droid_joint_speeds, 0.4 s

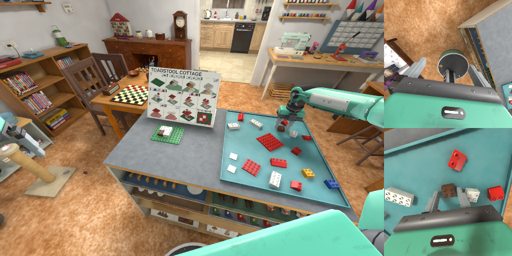R joints 103 69 -122 72 -79 72 29, 586 -637 32, 0 0 -100, -49 -87 -1, 46. L joints 110 77 -86 124 107 -107 73, 416 378 265, -1 0 -100, 39 -92 0, 110. Torso joints 624. Base. Camera 135 -19 561, 71 -16 -68, -22 -98 0

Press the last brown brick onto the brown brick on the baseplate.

[-0.03, 0.00, -0.01, 0.01, 0.00, -0.05, -0.02, 0.59, 0.00, 0.00, 0.00, 0.00, 0.00, 0.00, 0.00, 0.00, 0.001, 0.000, 0.000, 0.000]
